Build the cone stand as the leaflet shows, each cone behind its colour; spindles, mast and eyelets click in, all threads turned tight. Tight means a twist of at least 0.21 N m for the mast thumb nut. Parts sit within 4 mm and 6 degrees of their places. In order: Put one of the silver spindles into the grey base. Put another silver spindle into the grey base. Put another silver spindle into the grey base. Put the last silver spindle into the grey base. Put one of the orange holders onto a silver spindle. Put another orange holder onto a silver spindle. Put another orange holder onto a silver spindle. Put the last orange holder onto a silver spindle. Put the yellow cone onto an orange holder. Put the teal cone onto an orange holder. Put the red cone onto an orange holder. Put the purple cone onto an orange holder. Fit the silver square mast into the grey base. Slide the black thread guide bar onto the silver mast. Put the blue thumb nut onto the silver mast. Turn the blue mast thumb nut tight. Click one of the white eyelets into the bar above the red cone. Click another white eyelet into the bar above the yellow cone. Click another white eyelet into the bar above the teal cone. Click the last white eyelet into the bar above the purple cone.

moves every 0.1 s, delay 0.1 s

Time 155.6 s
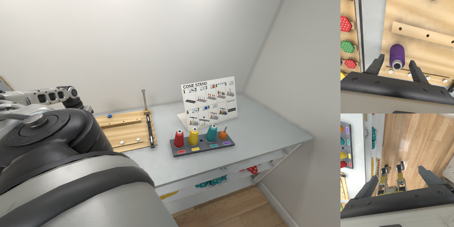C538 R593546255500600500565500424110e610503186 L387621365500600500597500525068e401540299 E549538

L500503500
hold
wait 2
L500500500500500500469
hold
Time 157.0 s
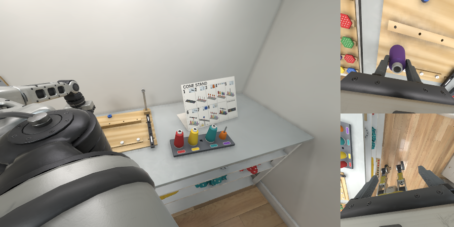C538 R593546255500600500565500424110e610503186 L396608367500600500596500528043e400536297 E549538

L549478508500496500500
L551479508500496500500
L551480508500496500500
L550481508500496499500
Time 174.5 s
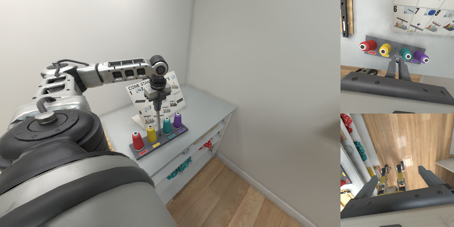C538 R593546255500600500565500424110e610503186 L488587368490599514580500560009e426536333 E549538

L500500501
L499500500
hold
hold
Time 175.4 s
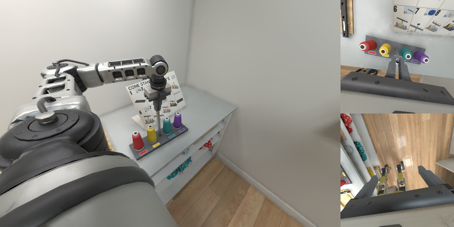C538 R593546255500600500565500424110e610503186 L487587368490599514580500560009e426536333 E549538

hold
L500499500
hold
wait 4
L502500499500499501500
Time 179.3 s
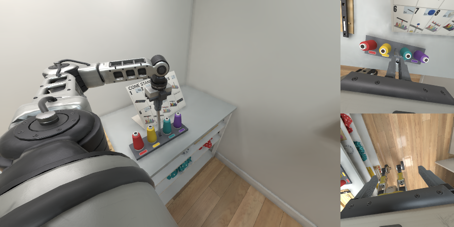C538 R593546255500600500565500424110e610503186 L488587367489598514580500560009e427536333 E549538

L500507500
L500510501
L500500501
L499500501
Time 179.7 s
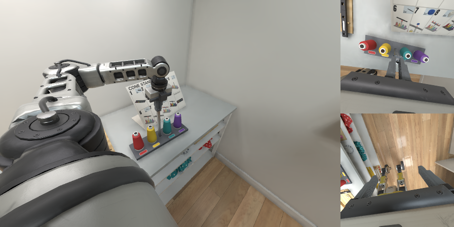C538 R593546255500600500565500424110e610503186 L489587368489598515580500560009e427536334 E549538

hold
hold
hold
L500500500
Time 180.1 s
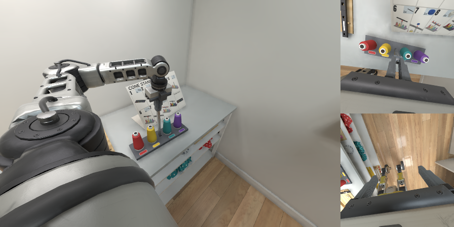C538 R593546255500600500565500424110e610503186 L488587367489598514580500560009e427536334 E549538

L500499500
L499496499499500500500
L499494499
hold
hold
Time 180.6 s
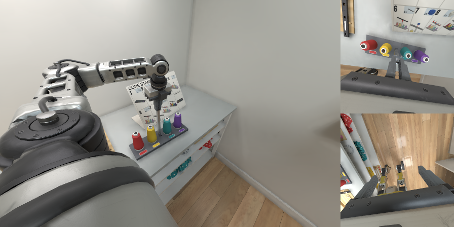C538 R593546255500600500565500424110e610503186 L488586367489599513580501560009e427536333 E549538

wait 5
L500500500
L500502500
L500504500501499499500
L500505500
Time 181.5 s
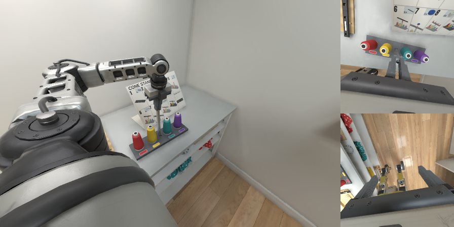C538 R593546255500600500565500424110e610503186 L488586367489599513580501560009e427536333 E549538

L500505500500500500500
L500505500
L500505500
L500505500
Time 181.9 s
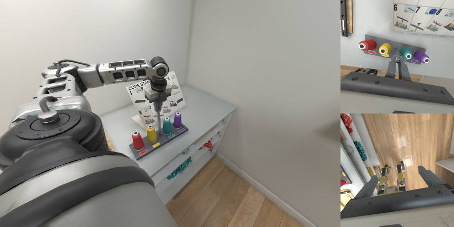C538 R593546255500600500565500424110e610503186 L488589367490598514580500560009e427536333 E549538

L500504500
L500502500
hold
hold
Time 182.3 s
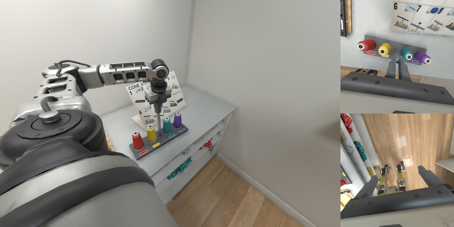C538 R593546255500600500565500424110e610503186 L488590367490598514580500560009e427536333 E549538

L500504501
L500508501
L500512500
L499516500
L499518500
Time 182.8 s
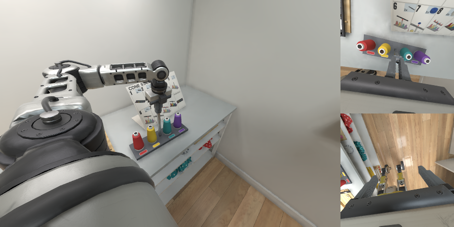C538 R593546255500600500565500424110e610503187 L488591368490598515580499560009e427536334 E549538

L499520500
L499521501
L499520501
L499514500
L499507500
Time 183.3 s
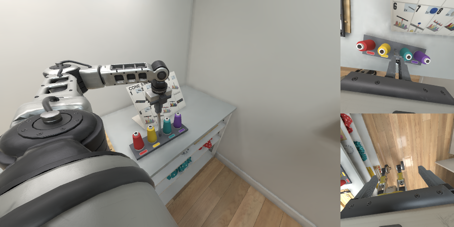C538 R593546255500600500565500424110e610503187 L488591368490598515580499560009e427537334 E549538

L499502501
L499498500
hold
L500497500
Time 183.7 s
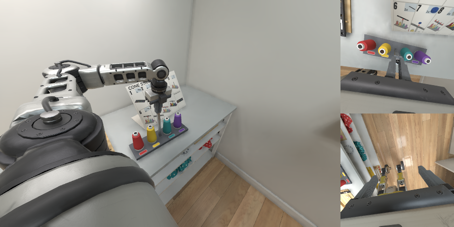C538 R593546255500600500565500424110e610503186 L488591367490599514580500560009e427536333 E549538

L500497501
hold
L500499500
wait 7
L500500500500500500523
hold
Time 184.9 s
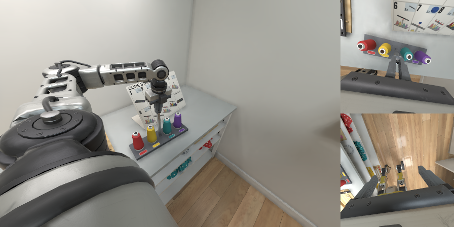C538 R593546255500600500565500424110e610503186 L488591367490599514580500560009e427536333 E549538

hold
hold
hold
L500495500500502500500
L500486501500505500500
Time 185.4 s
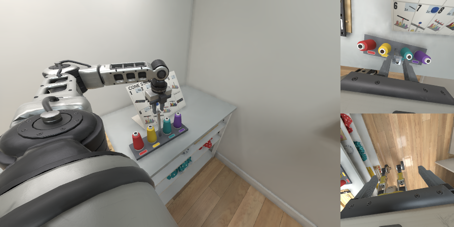C538 R593546255500600500565500424110e610503186 L488590367490599514581500559032e427536333 E549538

L499480501500510501500
L498479500499515501500
L495481499499518501500
L491483499499519501500
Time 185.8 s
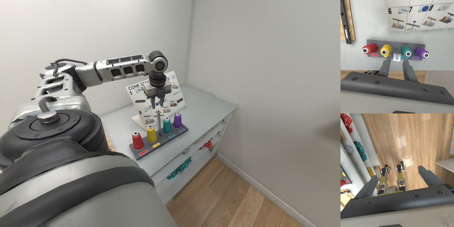C538 R593546255500600500565500424110e610503186 L488582367491599515589501545032e426536333 E549538

L486489498499518502500
L482498498499518502500
L481505498499519501500
L481509498499519501500
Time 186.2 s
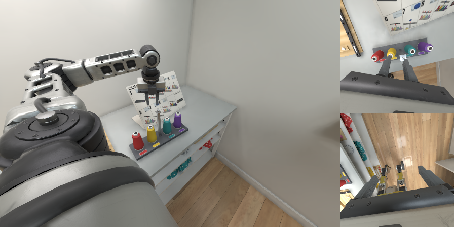C538 R593546255500600500565500424110e610503186 L481579367493599516598504519032e421535329 E549538

L482510497499518501500
L482511497499518502500
L482511497499518502500
L482511498499519501500
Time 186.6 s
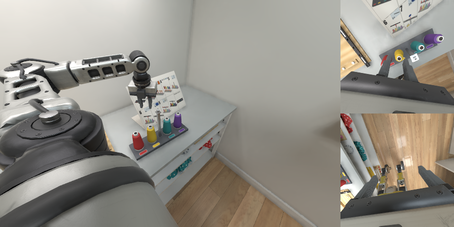C538 R593546255500600500565500424110e610503186 L473584365496599516599506491032e414533322 E549538

L482511498499519501500e489500485
L482512497499518502500
L482511497499518501500
L482511498499519501500
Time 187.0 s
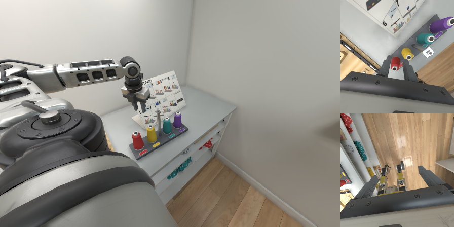C538 R593546255500600500565500424110e610503186 L465589364499599515592507461032e408532313 E549538

L482511498499519502500
L482511498499518502500
L482511497499518501500
L482511497499519501500
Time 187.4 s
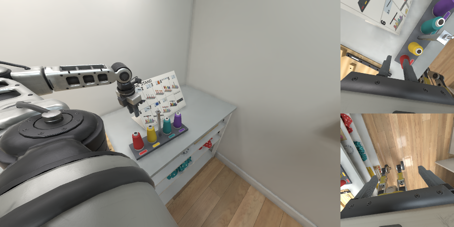C538 R593546255500600500565500424110e610502186 L457594363501599513578508437032e404530307 E549538

L482511497499519502500e493501487
L482511497499518502500
L482510498499518501500
L482511497499519501500
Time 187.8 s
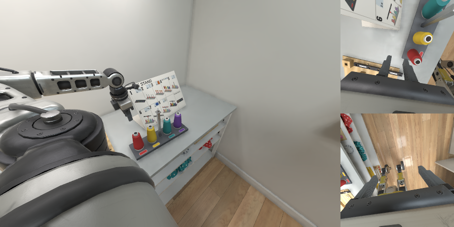C538 R593546255500600500565500424110e610503186 L449598362502599512557508418032e402530302 E549538

L482511497499519501500
L482511497499519502500
L481511498499518502500
L482511498499518501500
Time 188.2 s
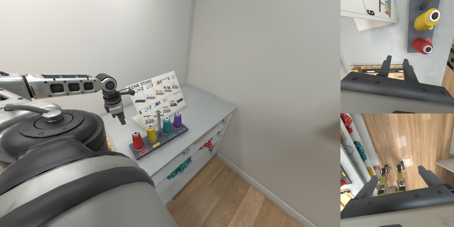C538 R593546255500600500565500424110e610503186 L441603361503600509532508406032e401529298 E549538

L482511497499519501500e497501492
L482511497499519502500e497503493
L482510497499518502500
L482511497499518501500
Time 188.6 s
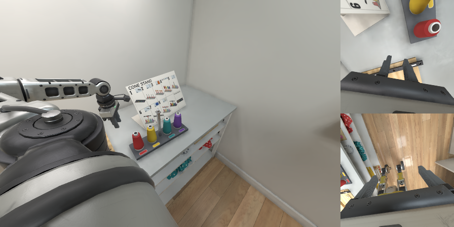C538 R593546255500600500566500424110e610503186 L434608359503600507505507400032e400530295 E549538

L481511497499519501500
L481511497499519501500
L482511497499519502500
L482511498499519502500
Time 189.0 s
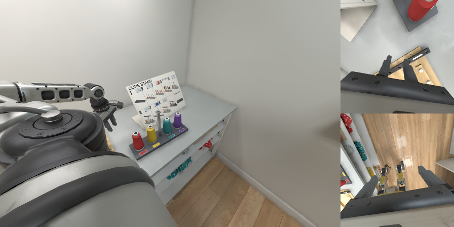C538 R593546255500600500565500424110e610503186 L426613358503600504477505403032e399529294 E549538

L482511498499518501500
L482511497499518501500
L481510497499519501500e499505498
L481511497499519502500e499505498
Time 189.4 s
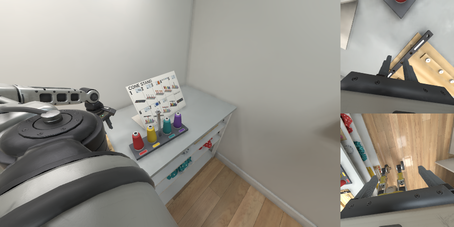C538 R593546255500600500565500424110e610503186 L419617357502600502455503411032e399530294 E549538

L481511497500518502500e499505498
L482511498500518501500
L482510498499518501500
L484509498499517501500
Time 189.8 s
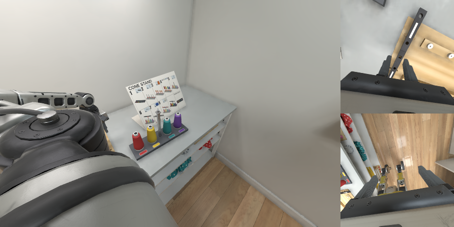C538 R593546255500600500565500424110e610503186 L410623356501600500430501429032e399533293 E549538

L489506498499511501500
L495503499500505501500
hold
hold
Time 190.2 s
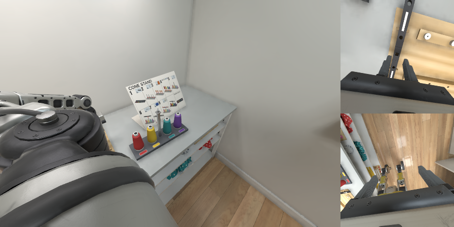C538 R593546255500600500565500424110e610503186 L407624355500600500422500437032e399533293 E549538

hold
L500506500500500500510
L500513501
L500521502
L500525502
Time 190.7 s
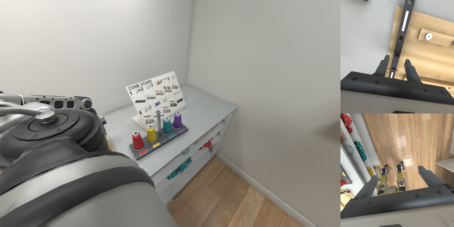C538 R593546255500600500565500424110e610503186 L407628356500600500423500437042e399535296 E549538

L500521501500501499500
L500514500
L500507500500500500500
hold
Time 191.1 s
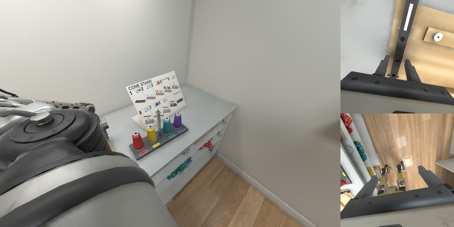C538 R593546255500600500565500424110e610503186 L407636356500600500422500437042e400537299 E549538

hold
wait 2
L500500500500500500460
L500500500500500500460
L500500500500500500463
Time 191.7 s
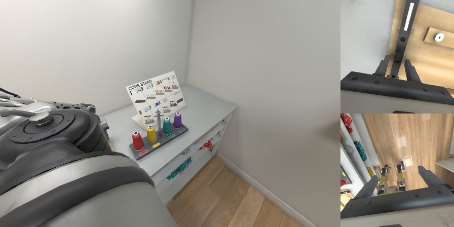C538 R593546255500600500565500424110e610503186 L407636356500600500422500437023e400537299 E549538

hold
L500495500
L500486500
Re500500499 L502473500e496492487
